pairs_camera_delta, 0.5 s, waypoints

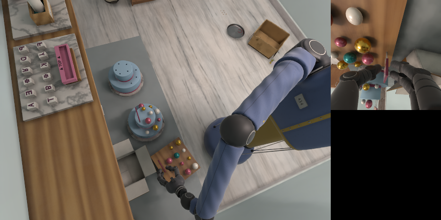R -3 375 1081, -44 -27 86, -81 53 -25, 21, tips 0 -23 177, 15 21 178, -15 21 178. Base. Camera 1262, 7 -33 -94

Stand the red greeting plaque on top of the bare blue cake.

position x=+0 y=+0 z=-1 rotation rx=-0.1 ry=+0.0 rz=+0.0 grip=-8 thumb thumb_x=+0 thumb_y=+5 thumb_z=+0 index index_x=+0 index_y=-4 index_z=+1 middle middle_x=+0 middle_y=-4 middle_z=+1 | base forward=+0 left=+0 turn_left=+0.0
